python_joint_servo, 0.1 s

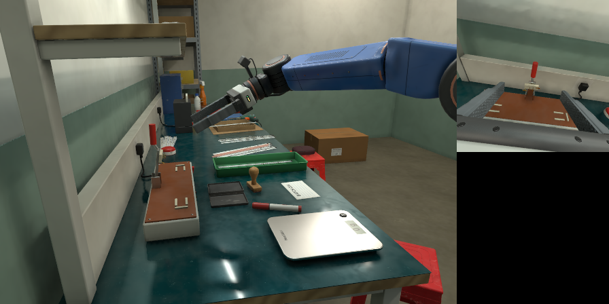R joints 22 20 74 63 68 96, 1122 -171 240, 63 64 -45, 72 -70 1, 127. Camera 550 435 408, 58 -76 -30, -80 -60 -3
arm.servo_j([0.383, 0.358, 1.295, 1.103, 1.184, 1.667])
arm.gripper.move(0.127)

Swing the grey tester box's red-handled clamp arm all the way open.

finish()
